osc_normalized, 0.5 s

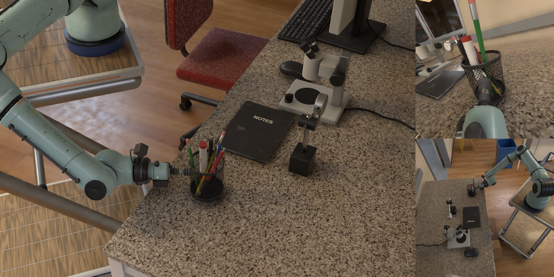R 389 -590 71, 94 -35 0, -35 -94 0, 0. Camera 178 -1421 954, 22 71 -67, 95 -30 -1

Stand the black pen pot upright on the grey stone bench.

[-0.037, -0.028, -0.075, -0.004, -0.003, -0.009, -1.00]
